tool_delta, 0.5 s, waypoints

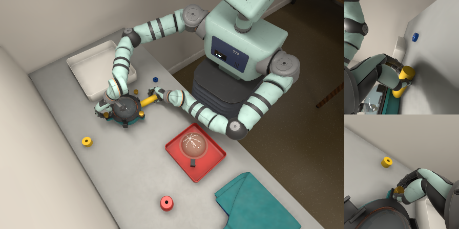R -304 892 484, 1 100 -1, -97 1 -24, 18, tips 13 24 104, 17 54 105, 3 55 106. L -93 955 623, -54 84 -1, 56 35 -75, 25, tips 14 -20 104, 19 -58 105, 5 -58 105. Base. Camera 979, 1 88 48, 100 -1 0

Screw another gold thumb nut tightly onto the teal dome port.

R501500500499499578485t500514496i500487496m501492498 L499501502499500499485t510448462i498539477m499524489 B500500500
